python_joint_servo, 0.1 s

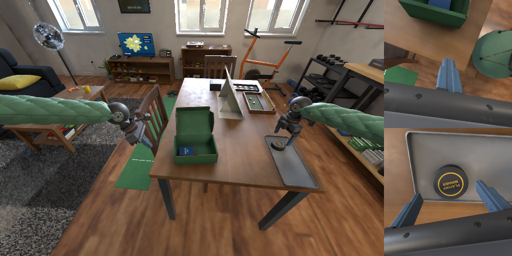R joints 71 71 -81 102 -98 83 -69, 724 -519 76, 0 0 -100, -99 -17 0, 96. L joints 109 60 -124 126 100 -48 -30, 610 204 135, 2 -42 -91, -100 -6 0, 0. Torso joints 624. Base. Head 0 40. Camera 146 -2 642, 76 0 -65, 0 -100 0
right.servo_j([1.235, 1.235, -1.406, 1.776, -1.713, 1.440, -1.199])
right.gripper.move(0.096)
left.servo_j([1.899, 1.054, -2.167, 2.204, 1.742, -0.831, -0.523])
left.gripper.move(0.000)
torso.move(0.624)
base.move(0.000, 0.000, 0.000)
head.move(-0.002, 0.700)

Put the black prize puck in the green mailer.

right.servo_j([1.225, 1.234, -1.409, 1.775, -1.719, 1.428, -1.198])
